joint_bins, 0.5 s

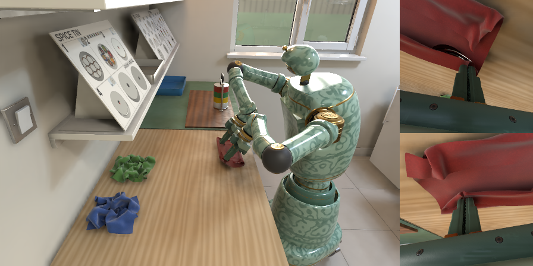R joints 127 10 -115 122 -145 90 -94, 502 -18 29, 55 0 -84, -9 99 -6, 2. L joints 106 45 -94 139 87 -109 138, 492 150 44, 54 -1 -84, -10 99 -8, 2. Torso joints 152. Base. Camera 615 1111 676, 0 -88 -47, -100 -1 2

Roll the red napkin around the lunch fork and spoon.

128 130 128 129 128 127 128 32 128 130 128 129 128 129 127 33 128 128 128 128
